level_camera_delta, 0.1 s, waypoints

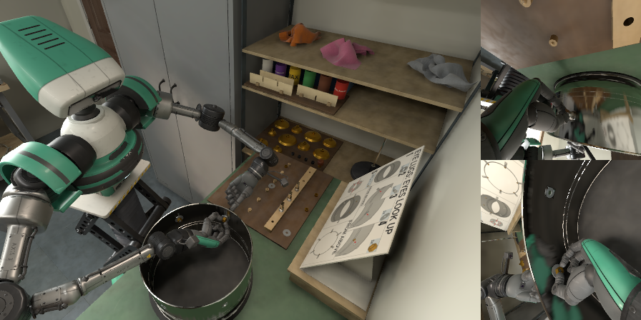R -51 721 499, 47 1 88, 56 77 -30, 4, tips 18 33 106, 19 60 108, 6 43 74, -10 40 66, -22 39 59. L -27 720 539, -48 0 -87, 45 -86 -25, 0, tips 16 -37 125, 16 -53 126, 6 -45 65, -10 -42 58, -22 -41 53. Base. Camera 833, 0 68 73, 100 0 0

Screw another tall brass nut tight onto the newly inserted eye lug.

R500500500504500507499t500501500i500496499m500500499r500500500l500500500 L500500500493500488500t501494498i500506498m500500500r500500500l500500500 B500500500
